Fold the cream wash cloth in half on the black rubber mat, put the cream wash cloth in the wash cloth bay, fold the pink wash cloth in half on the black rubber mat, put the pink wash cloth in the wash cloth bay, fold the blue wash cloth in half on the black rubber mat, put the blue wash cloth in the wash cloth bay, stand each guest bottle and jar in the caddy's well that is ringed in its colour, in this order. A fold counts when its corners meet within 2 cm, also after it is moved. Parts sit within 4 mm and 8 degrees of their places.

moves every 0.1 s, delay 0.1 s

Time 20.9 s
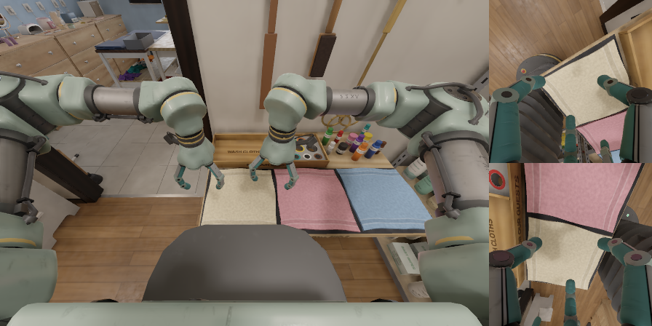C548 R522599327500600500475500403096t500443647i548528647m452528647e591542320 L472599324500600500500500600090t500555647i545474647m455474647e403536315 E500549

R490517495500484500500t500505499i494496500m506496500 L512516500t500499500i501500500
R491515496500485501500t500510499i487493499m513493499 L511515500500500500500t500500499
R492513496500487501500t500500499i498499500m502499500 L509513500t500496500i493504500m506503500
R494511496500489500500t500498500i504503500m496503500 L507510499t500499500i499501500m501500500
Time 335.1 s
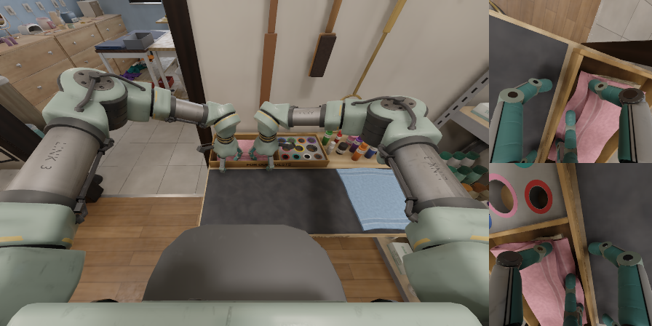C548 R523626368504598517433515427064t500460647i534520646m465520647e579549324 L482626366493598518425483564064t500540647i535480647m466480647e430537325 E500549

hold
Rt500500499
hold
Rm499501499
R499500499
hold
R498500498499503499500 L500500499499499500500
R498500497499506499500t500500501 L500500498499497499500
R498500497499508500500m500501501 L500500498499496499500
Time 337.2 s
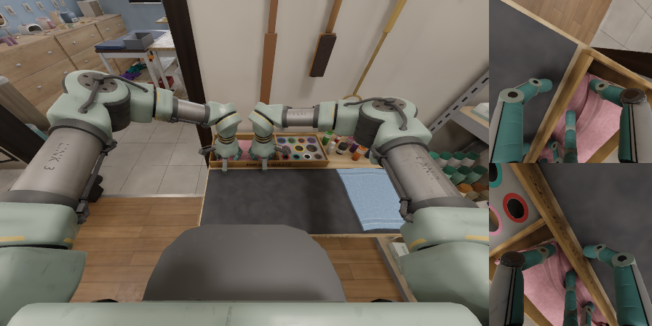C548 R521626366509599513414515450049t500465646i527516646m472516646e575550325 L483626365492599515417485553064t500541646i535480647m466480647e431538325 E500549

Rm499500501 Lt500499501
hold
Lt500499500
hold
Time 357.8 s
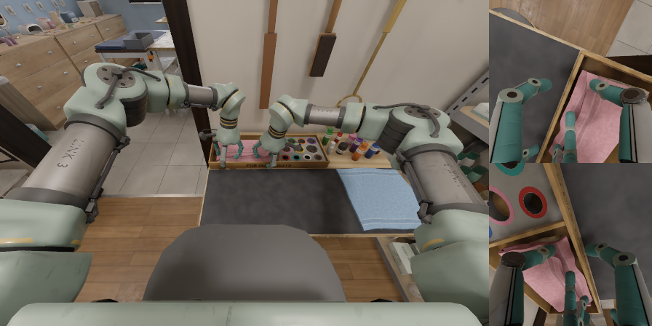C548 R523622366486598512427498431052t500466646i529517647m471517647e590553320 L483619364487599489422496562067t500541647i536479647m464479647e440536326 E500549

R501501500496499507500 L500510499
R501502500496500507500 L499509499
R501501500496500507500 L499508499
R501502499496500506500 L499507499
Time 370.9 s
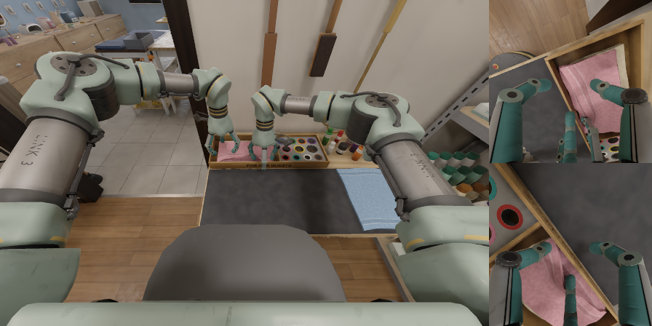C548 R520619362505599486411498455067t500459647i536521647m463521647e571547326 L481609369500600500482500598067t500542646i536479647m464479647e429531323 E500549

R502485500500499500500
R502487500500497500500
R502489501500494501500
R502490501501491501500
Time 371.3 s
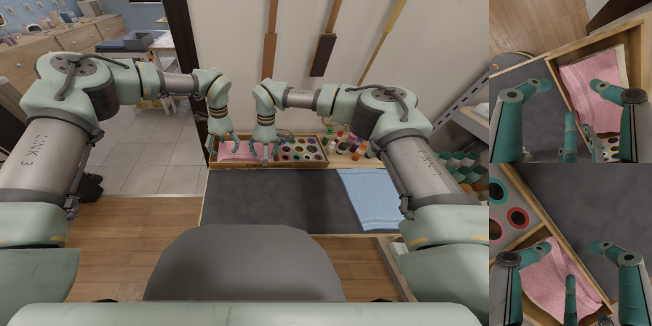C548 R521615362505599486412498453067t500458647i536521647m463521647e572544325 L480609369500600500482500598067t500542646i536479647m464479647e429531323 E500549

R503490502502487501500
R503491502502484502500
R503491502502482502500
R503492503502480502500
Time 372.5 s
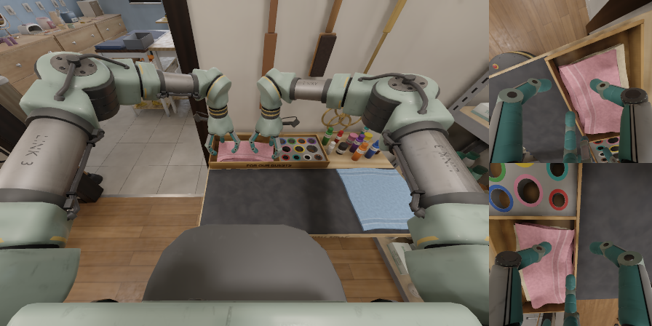C548 R524609367503600496458498409067t500458647i536521647m463521647e576539324 L480609369500600500482500598067t500542646i536479647m464479647e429531323 E500549

R503498504503481502500
R502498503502483502500
R502499502502487502500
R501499500501492501500
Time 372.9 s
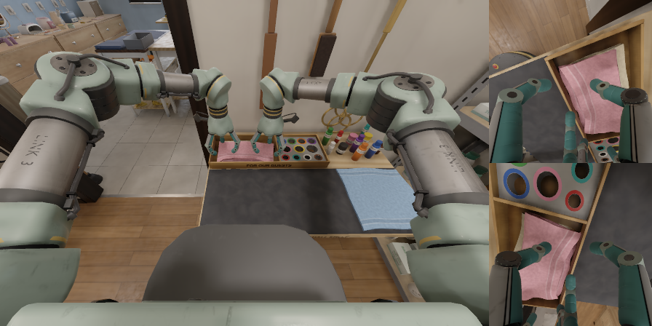C548 R524609368501600500478500403067t500458647i536521647m463521647e577538324 L480609369500600500482500598067t500542646i536479647m464479647e429531323 E500549

hold
hold
hold
R500498499 B500499500
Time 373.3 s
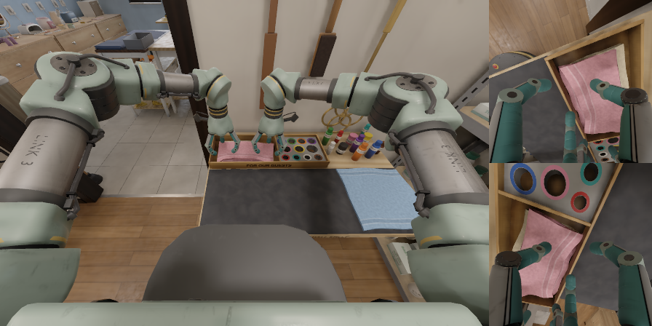C548 R524609369500600500483500402067t500458647i536521647m463521647e578538323 L480609369500600500482500598067t500542646i536479647m464479647e429531323 E500549

B500492500
B500478500
B500462500
B500450500
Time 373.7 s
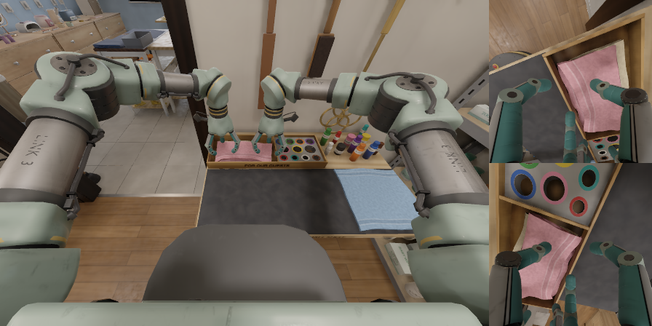C549 R527610369501600500484500401067t500458647i536521647m463521647e583540324 L483611368501600500481500598067t500542646i536479647m464479647e434532322 E500549

B500442499
B500438499
B500440499
B500448500
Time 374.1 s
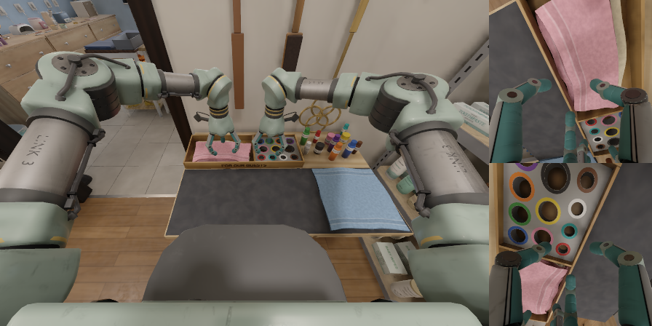C549 R529611369500600500483500401067t500458647i536521647m463521647e582540324 L485611368500600500482500598067t500542646i536479647m464479647e434533323 E500549

B500460500
B500475500
hold
hold
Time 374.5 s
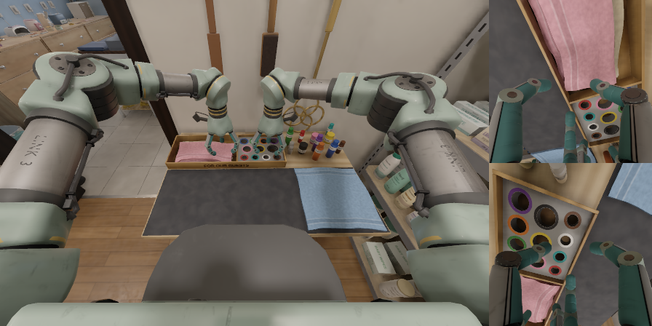C549 R525607371500600500483500401067t500458647i536521647m463521647e577536326 L481607370500600500482500598067t500542646i536479647m464479647e428528325 E500549

hold
hold
L504498498
hold
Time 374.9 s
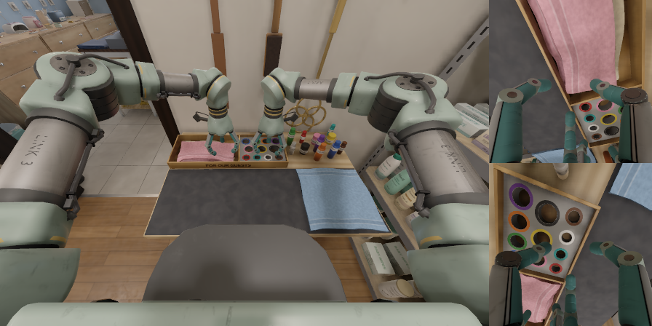C549 R523610370500600500482500402067t500458647i536521647m463521647e577539324 L479610370500600500482500598067t500542646i536479647m464479647e428532324 E500549

hold
hold
hold
R502498496500501500500 L502498497500499500500i501500500m499500500
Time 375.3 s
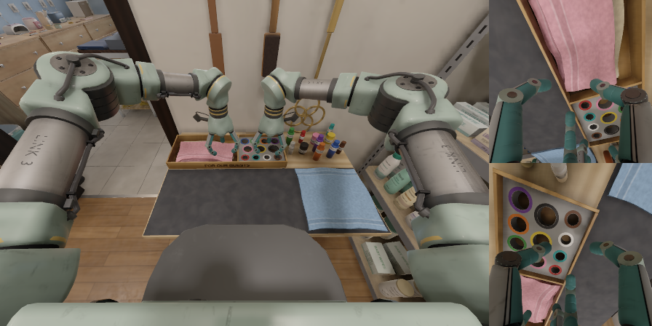C549 R525607371500600500483500401067t500458647i536521647m463521647e579536325 L481607370500600500482500598067t500542646i536479647m464479647e430528325 E500549

R506497493500503500500t500499500i501501500 L506498494500497500500
R510496490500505500500 L510498492500495500500
R513496489500506500500m499500500 L512497490500494500500t500501500i501499500
R514496487500507500500t500499500 L514497489500493500500
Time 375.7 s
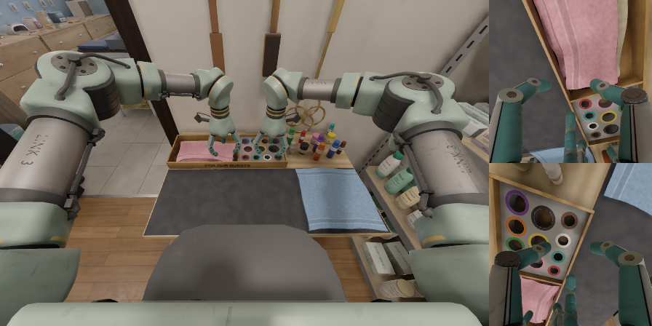C549 R525609368500600500479500402069t500458647i537521647m463521647e579539323 L481610368500600500478500598068t500542646i536479647m463479647e428531324 E500549

R517496486500508500500t500499500i501500500 L515497487500492500500i501499500m499499500
R518495484500509500500 L517498486500490500500
R521495483500510500500t500499500i502501500m499501500 L518498485500490500500t500501500i501499500m498499500
R523495482500511500500i501501500 L520498485500489500500
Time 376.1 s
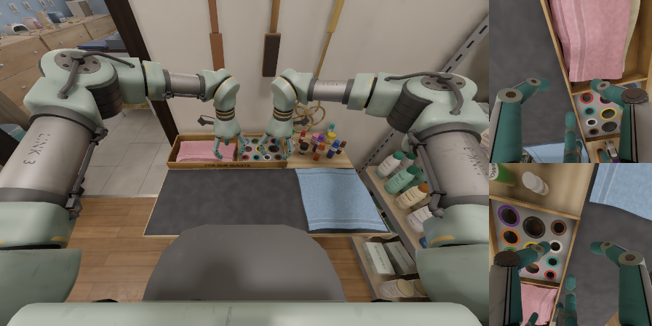C549 R530609363500600500470500405070t500457647i537521647m463521647e586538321 L486609364500600500469500595070t500543646i537478647m463478647e430531325 E500549

R525496481500512500500t500498500i501501500m499501500 L522497484500488500500t500502500i502499500
R527496480500513500500t500499500 L524498483500487500500
R529497480500514500500t500498500i501501500m499501500 L525498482500486500500m499499500
R532497480500515500500t500499500 L525498481500485500500
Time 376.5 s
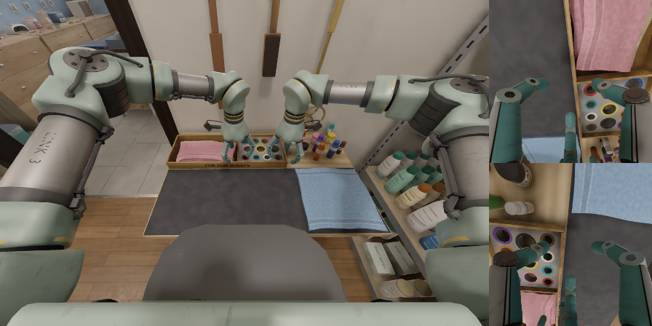C548 R539608358500600501457501410072t500455647i538522646m462522647e595538317 L493609360500600500456500590073t500545646i539477647m462478647e434530325 E500549

R533497479499515500500t500499500i502501500m498501500 L527498480500484500500t500501500i501500500m499499500
R535497479499516500500 L528498480500484500500
R537498479500517500500t500499500 L529499480500483500500t500502500i501499500m499499500
R540499479500518500500 L531499479500482500500i501499500
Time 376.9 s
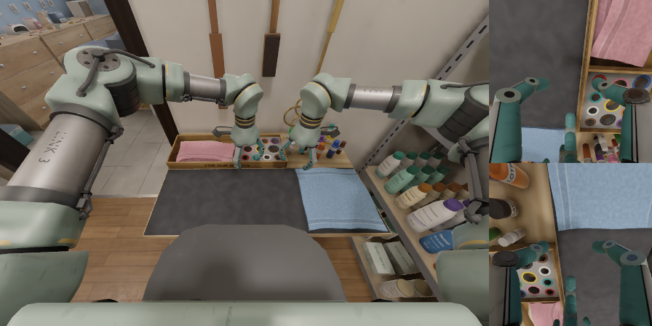C549 R552604353500600500442500418075t500455647i539523646m461523647e609535311 L505605355500600500441500581075t500546646i539477646m461477647e443527326 E500549

R542499479500519500500t500498500i501500500m499501500 L532500478500481499500i502499500m498499500
R546500478500520500500 L535500477500480499500
R549501477500521499500i502501500m498501500 L536501476500479499500t500501500
R553502476500522499500 L537502476500478500500
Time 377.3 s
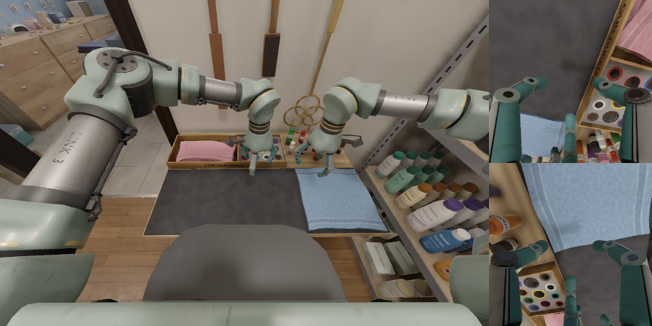C549 R567604346500600501426500432077t500453647i540523646m460524647e621536302 L515606348500600500425500566078t500547646i541477646m459476647e451528327 E500549

R554503476499523500500t500499500 L538502475500477500500t500501500i501499500m499500500
R555504477500523500500 L539503476500477500500
R554505478500523500500t500499500 L538504476500477500500t500501500i501499500m499499500
R553505479500522499500t500499500 L536505478500478500500
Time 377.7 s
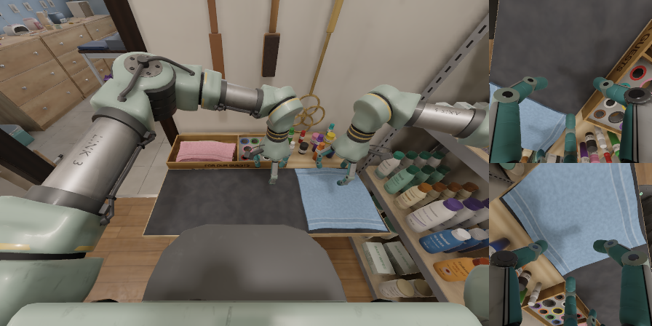C549 R584606339500600500412500453079t500452647i541524646m459524647e632539288 L528607341500600500411500546079t500548646i541476646m459476647e461529326 E500549

R550505481500521499500t500499500i501501500m499500500 L534505479500479499500t500501500m499499500
R546505484500519499500 L530505482501481499500i501500500
R541506487500517500500 L527505485501483499500
R536506490500514500500 L523505488500486500500
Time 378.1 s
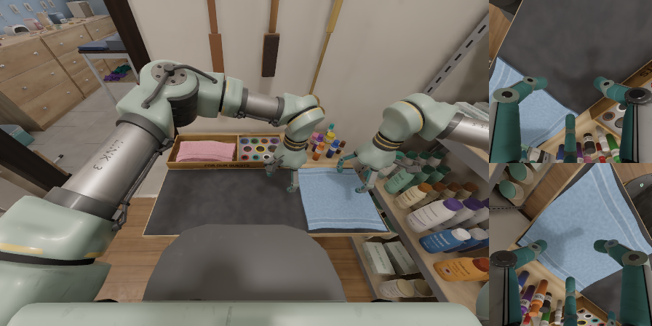C549 R599608334500600500404500473081t500451647i542524646m458524647e639542276 L538609335500600500403500526081t500548646i542476646m458476647e470532325 E500549

R532506491500512500500t500499500i501500500m499501500 L521505490500487500500t500501500m499500500
R529507493500511500500 L518506491500489500500
R526507493500510500500 L516506492500490500500i501499500
R523508494500509499500 L514507493500491500500
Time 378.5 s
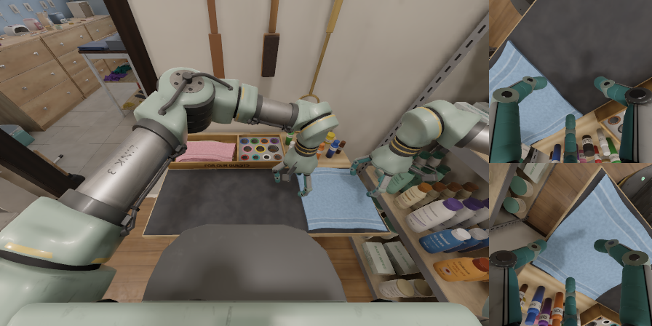C549 R609611332500600500401500486082t500451647i543524646m458525647e641544270 L544611333500600500401500513082t500549646i542476646m458476647e476534323 E500549

R520507495500508499500 L513507494500492500500
R517507496500507499500 L511507494500493499500
R515507496500506500500i501501500 L510506495500494499500m499499500
R513507496500505500500 L508506496500495499500
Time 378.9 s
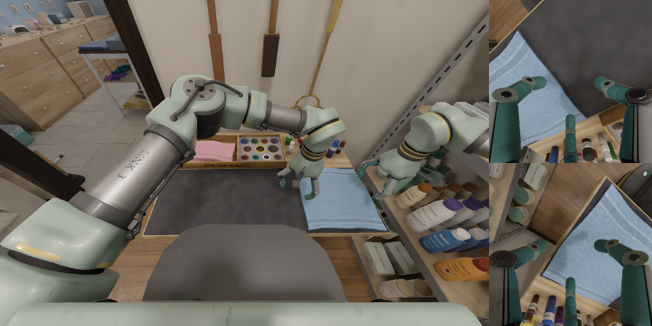C549 R615613331500600500400500494082t500451647i543524646m457525647e643545267 L548614331500600500400500504083t500549646i543475646m457476647e480537322 E500549

R511506496500505500500 L506505497501496500500
R509505497 L505505498501496500500
R507504498500503500500 L504504498
L502503498500498500500
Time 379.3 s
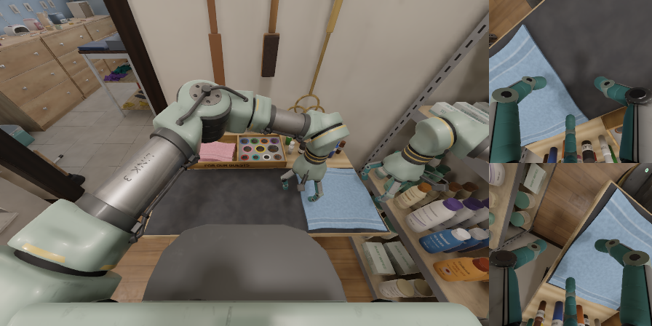C549 R619616330500600500400500498083t500451647i543525646m457525647e643546265 L551616331500600500400500500083t500549646i543475646m457475647e483539322 E500549

L500501498
hold
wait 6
R499499499 L499500499
R499501498 L499502499
